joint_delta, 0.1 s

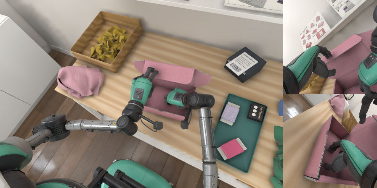R joints 45 23 -35 77 68 -73 -66, 556 -79 18, 15 2 -99, 6 100 3, 43, tips 13 18 124, 23 77 125, 6 76 125, -10 41 65, -21 39 58. L joints 43 21 -64 111 -42 -79 74, 559 15 183, 76 10 -65, -64 -8 -76, 49, tips 15 -17 124, 24 -80 126, 6 -82 125, -10 -40 66, -21 -39 59. Torso joints 231. Base. Camera 273 -211 776, 32 36 -88, 46 -87 -19

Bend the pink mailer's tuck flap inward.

R497495497479500506485501t502499501i501499500m500500500r500500500l501500499 L501494511484530509493505t500504500i500497500m501500500l499500499 T499 B500500500
